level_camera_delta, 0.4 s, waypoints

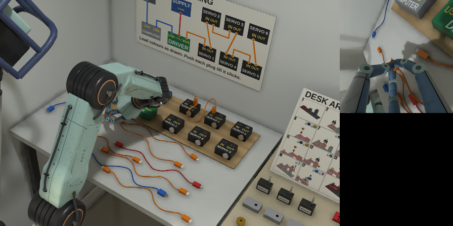R -155 1086 1278, -65 70 29, 64 72 -29, 10, tips 0 -13 142, 12 -5 144, -11 -5 144. Base. Camera 1152, 3 64 77, 100 -5 0

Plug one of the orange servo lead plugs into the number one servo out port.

R552473505490463464511t500511494i465493474m535492472
